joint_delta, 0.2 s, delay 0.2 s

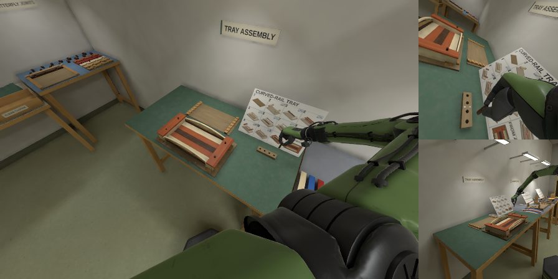R joints -51 93 77 15 91, 390 -581 148, 4 0 -100, 100 5 4, 0, tips 15 37 124, 17 56 126, 7 44 66, -10 38 59. Torso joints 871. Base. Head -23 52. Camera 120 -30 760, 57 -24 -78, -39 -92 0

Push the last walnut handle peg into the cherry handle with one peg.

R499503503497503500t502514495i502486494m500500500r500500500 B516501542
